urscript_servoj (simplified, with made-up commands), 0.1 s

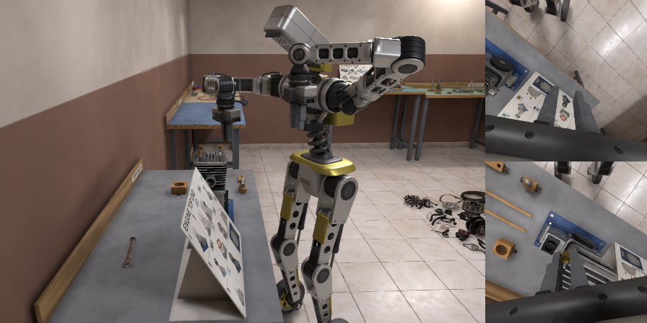R joints 91 31 -84 108 -84 98 -117, 384 -85 1063, -5 -2 -100, -26 97 0, 12. L joints -18 123 39 121 -55 88 -134, 330 270 1181, 0 0 -100, 0 100 0, 24. Torso joints 479. Base. Camera 1028 1144 1431, -48 -82 -32, -87 50 0
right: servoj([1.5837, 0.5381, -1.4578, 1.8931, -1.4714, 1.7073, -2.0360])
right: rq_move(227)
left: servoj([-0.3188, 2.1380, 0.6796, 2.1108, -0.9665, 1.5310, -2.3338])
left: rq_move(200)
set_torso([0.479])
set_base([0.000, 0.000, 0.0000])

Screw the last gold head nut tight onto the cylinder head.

right: servoj([1.6159, 0.3754, -1.4453, 1.6829, -1.4860, 1.7278, -2.2510])
right: rq_move(255)
left: servoj([-0.3185, 2.1368, 0.6794, 2.1105, -0.9663, 1.5313, -2.3346])
set_base([0.000, 0.000, -0.0003])
